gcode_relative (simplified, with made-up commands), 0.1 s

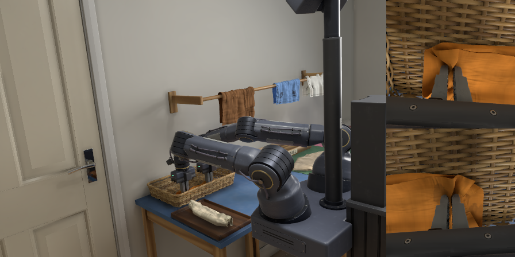R 645 -50 24, 0 1 -100, 1 -100 -1, 4. L 644 105 25, 0 -1 -100, 0 -100 1, 8. Base. Camera -543 975 631, 76 -61 -20, -64 -76 -9

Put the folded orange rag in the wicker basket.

T1 G91 G1 X-0.7 Y-1.6 Z-0.1 A0.0 B0.0 C0.0 S42.3
T2 G91 G1 X-0.1 Y2.0 Z-0.3 A0.0 B0.0 C0.0 S42.5
